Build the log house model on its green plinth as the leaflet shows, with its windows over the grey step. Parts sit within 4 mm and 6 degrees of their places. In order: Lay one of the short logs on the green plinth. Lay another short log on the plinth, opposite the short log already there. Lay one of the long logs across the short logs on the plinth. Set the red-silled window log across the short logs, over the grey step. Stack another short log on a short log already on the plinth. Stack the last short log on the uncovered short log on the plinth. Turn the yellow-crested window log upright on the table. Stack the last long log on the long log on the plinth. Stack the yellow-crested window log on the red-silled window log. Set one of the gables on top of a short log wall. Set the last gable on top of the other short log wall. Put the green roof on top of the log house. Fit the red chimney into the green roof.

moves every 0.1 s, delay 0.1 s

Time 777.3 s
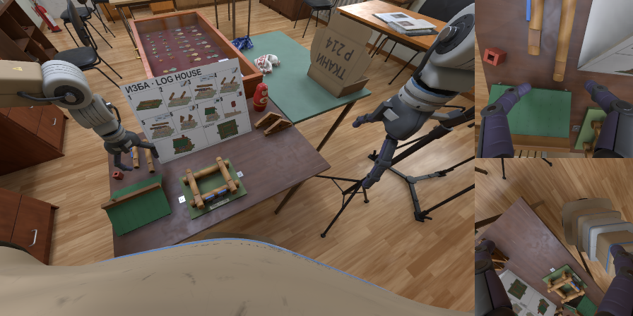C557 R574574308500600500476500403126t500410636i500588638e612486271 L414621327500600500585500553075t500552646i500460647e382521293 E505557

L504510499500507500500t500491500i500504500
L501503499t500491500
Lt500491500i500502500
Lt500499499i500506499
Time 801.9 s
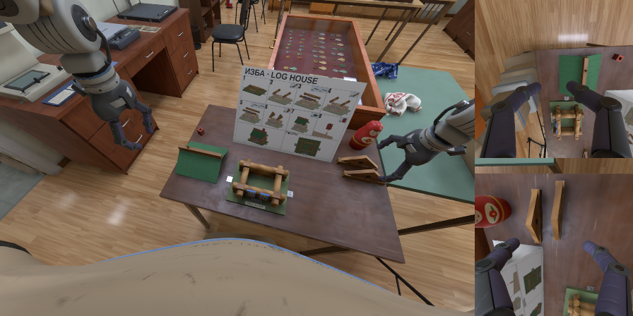C557 R616605319504598521476521405090t500442646i500549647e636517260 L440575319500600500525500597036t500526646i500474646e396489289 E505557

R507520501503500499500t500508500i500488500e502514499
R501509500t500509500i500490500e500508502
Rt500509500i500495500
Rt500509500i500496500
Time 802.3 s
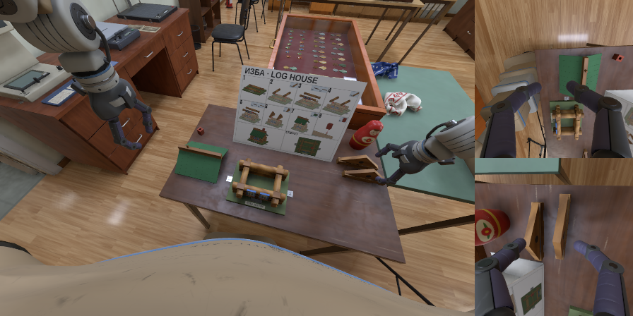C557 R621615320506597525476525406067t500452646i500536647e638524258 L440575319500600500525500597036t500526646i500474646e396489289 E505557

R499499499t500509500
Rt500501500i500497500
Rt500505499i500489498
Rt500503500i500500499
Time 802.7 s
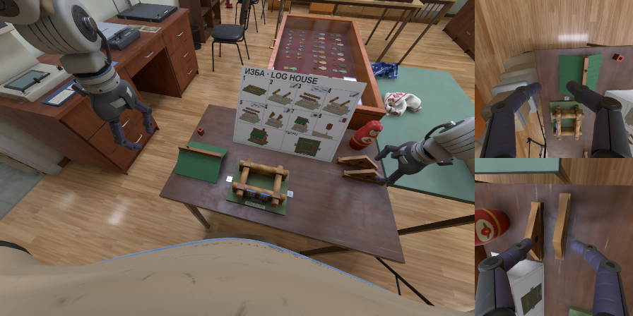C557 R621616320506597525476526406054t500462646i500532647e638525258 L440575319500600500525500597036t500526646i500474646e396489289 E505557

Rt500505500i500503500
Rt500503500i500505501
hold
hold
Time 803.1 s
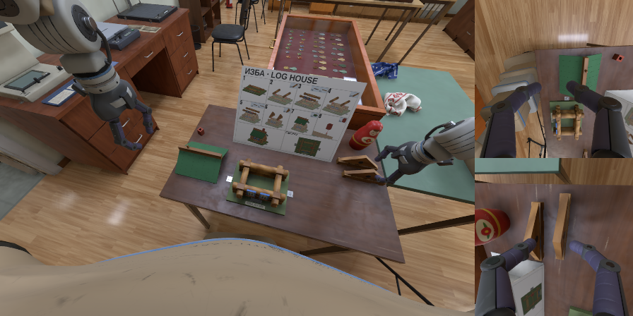C557 R621616320506597525476526406048t500467646i500532647e638525258 L440575319500600500525500597036t500526646i500474646e396489289 E505557

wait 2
R498498499
hold
R498498500
hold
R499498499
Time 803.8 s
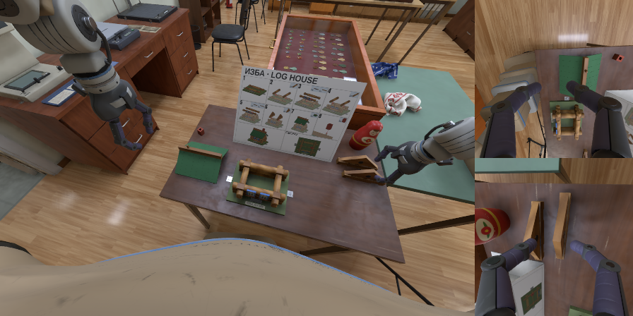C557 R621615321506597525476526406048t500467646i500532647e638525259 L440575319500600500525500597036t500526646i500474646e396489289 E505557

Rt500502500i500497500
R499503499t500505500i500495500
R498510499t500505500i500495500
R498515499t500505500i500495500
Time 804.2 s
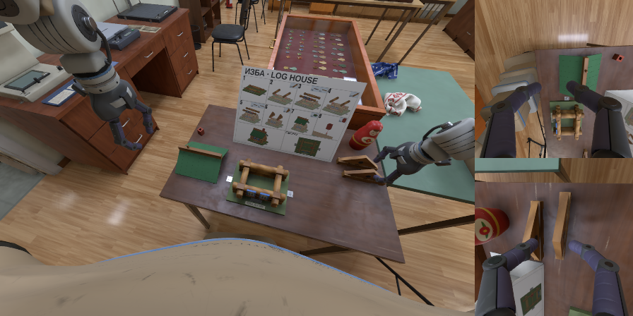C557 R621617321506597525476525406042t500470646i500529647e638525259 L440575319500600500525500597036t500526646i500474646e396489289 E505557

R499518500t500505500i500495500
R499518500t500505500i500495500
R499517499t500505500i500495500
R499513499t500505500i500495500
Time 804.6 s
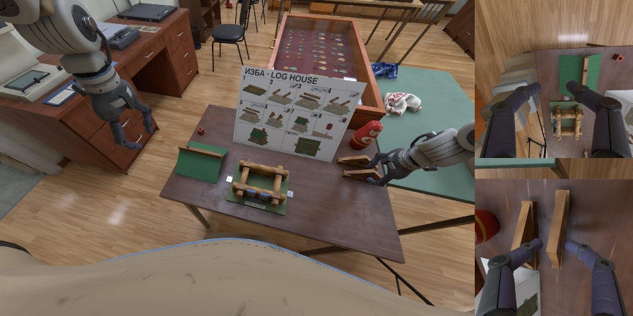C557 R621625321506597525476525406030t500476646i500523647e637528261 L440575319500600500525500597036t500526646i500474646e396489289 E505557

R499508499t500505500i500495500
R499503499t500505500i500495500
Rt500505500i500495500
Rt500505500i500495500
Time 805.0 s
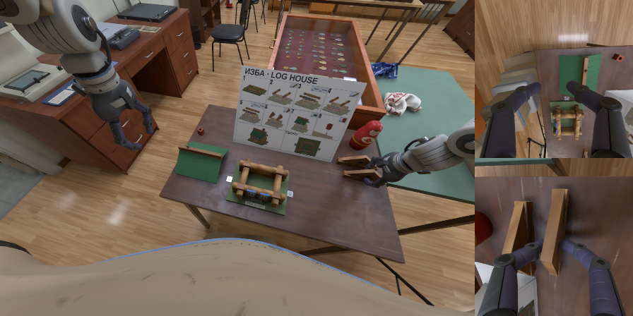C557 R621629321506597525476525406018t500483646i500517647e636531262 L440575319500600500525500597036t500526646i500474646e396489289 E505557

R499498499t500505500i500495500
Rt500501499i500497499
Rt500505497i500491496
Rt500510495i500484492
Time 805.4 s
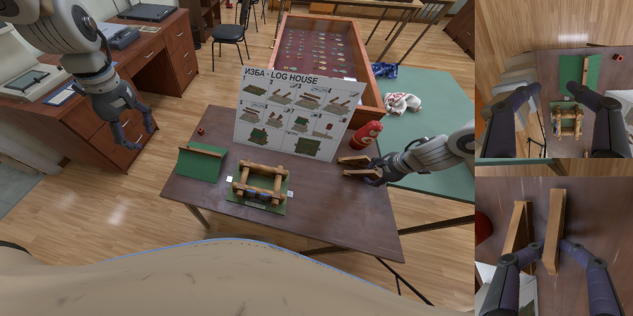C557 R621629321506597525476526406012t500486646i500514647e636531262 L440575319500600500525500597036t500526646i500474646e396489289 E505557

Rt500512495i500482492
hold
R499492499
R498483499
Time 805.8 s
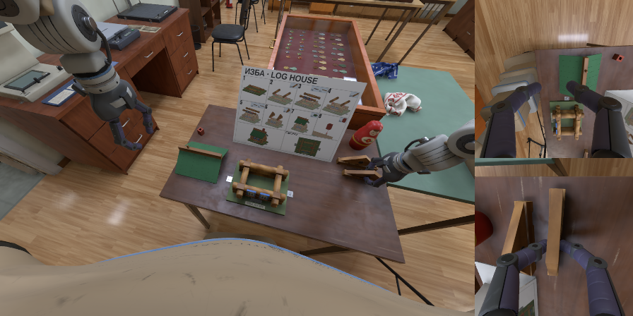C557 R621629321506597525476526406009t500488645i500513646e636531262 L440575319500600500525500597036t500526646i500474646e396489289 E505557

R488471499500493499500
R474460499499485499500
R458461499498479500500e493478511
R444468500497475500500
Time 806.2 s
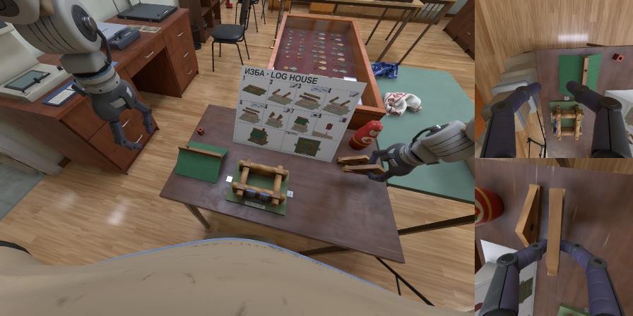C557 R613616321503597525490526404009t500488645i500513646e637526261 L440575319500600500525500597036t500526646i500474646e396489289 E505557

R438477500497474500500
R435483500497475500500
R434487499497475500500
R434488498497476500500
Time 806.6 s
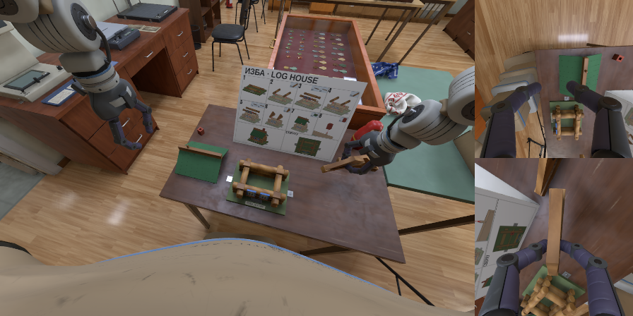C557 R586607321494598521527521406009t500488645i500513646e629518272 L440574319500600500525500597036t500526646i500474646e396489289 E505557

R434488497497477500500e460487536
R434489497497477500500e456487534
R435489497498477500500e453491530
R434490496499476500500e449493527
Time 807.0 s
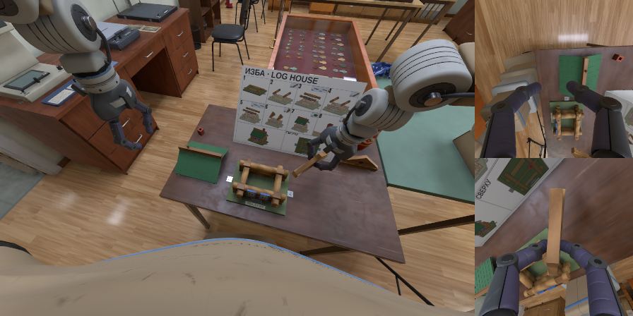C557 R557603319489599513559517421009t500488645i500513646e612513287 L440575319500600500525500597036t500526646i500474646e396489289 E505557

R435490496499477500500e447492522
R433491496499477499500
R435494495499476499500
R434497494500474498500
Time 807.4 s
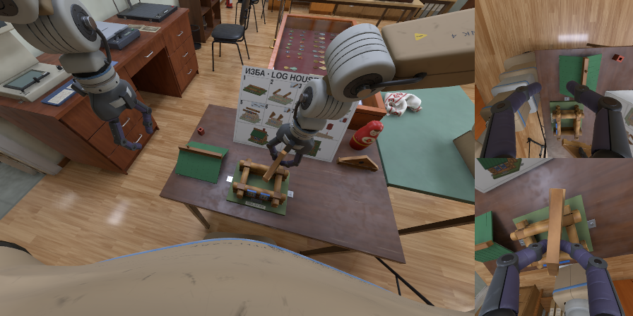C557 R528599317488599507583514446009t500488645i500513646e589509297 L440575319500600500525500597036t500526646i500474646e396489289 E505557

R447505495500477498500
R462513496500481498500
R480516497501488499500
R492513498501495500500
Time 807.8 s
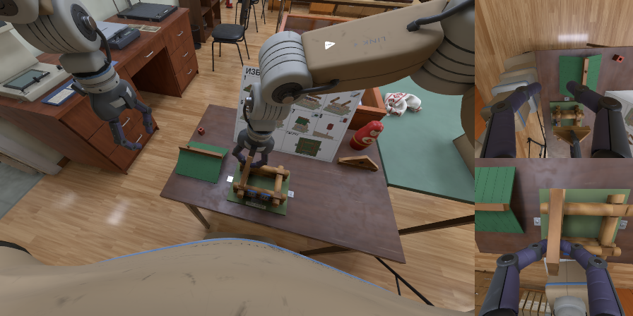C557 R508603315490599503596510475009t500488645i500513646e565511299 L440575319500600500525500597036t500526646i500474646e397489289 E505557

R500507499
hold
R501499499
hold
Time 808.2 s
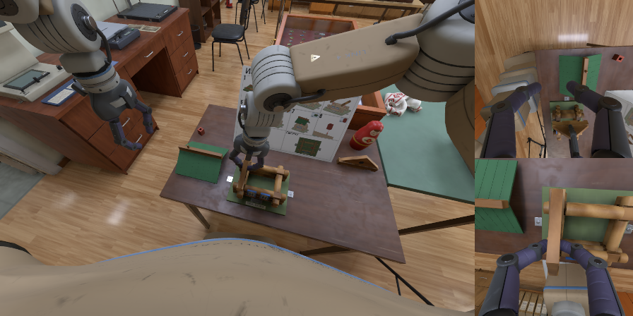C557 R507606315490599503597511477009t500488645i500513646e562514299 L440575319500600500525500597036t500526646i500474646e397489289 E505557

hold
hold
R502499498
R503499498
hold
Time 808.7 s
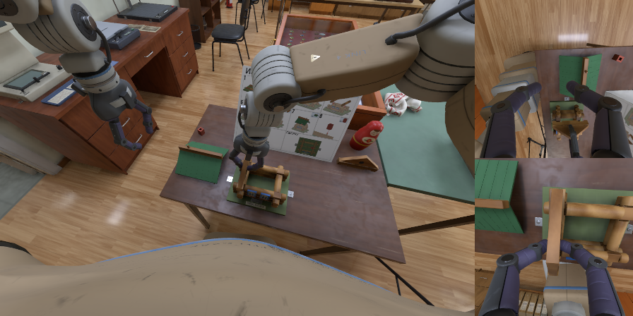C557 R507606315490599503597511477009t500488645i500513646e562514300 L440575319500600500525500597036t500526646i500474646e397489289 E505557

hold
hold
R500503499499500498500
R500507499498501496500
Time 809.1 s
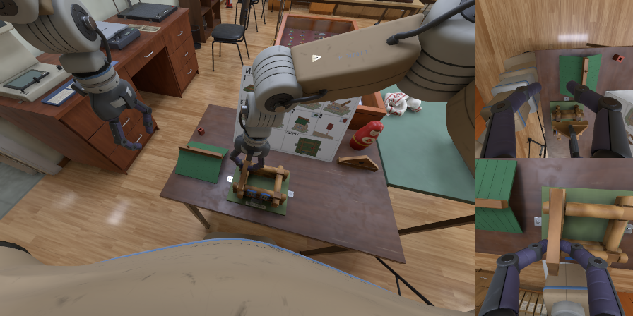C557 R507606315490599503597510477009t500488645i500513646e562514300 L440575319500600500525500597036t500526646i500474646e397489289 E505557

R500508498499501497500
R501507498t500510496i500482491
R501506498
R501506499
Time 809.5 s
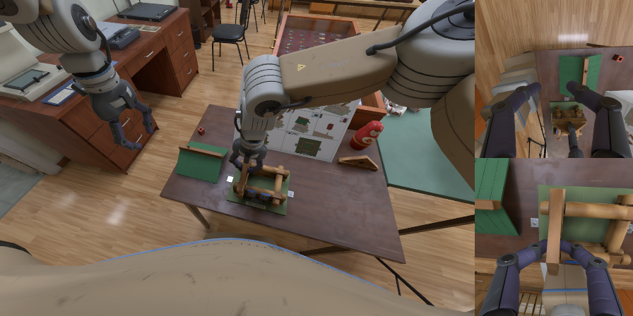C557 R507610315494600501597506476009t500488645i500513646e558516299 L440575319500600500525500597036t500526646i500474646e397489289 E505557

R501504499
R501502499
hold
hold
